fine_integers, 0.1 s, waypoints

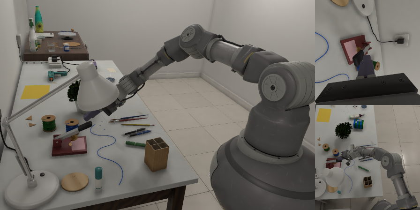R 719 -89 894, 58 50 -64, 48 42 77, 0. Camera 104 690 1438, 33 -84 -43, -91 -40 9
71877,-8901,89365,10654,23332,10889,0

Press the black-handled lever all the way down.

72584,-8382,88698,10595,23221,11036,60
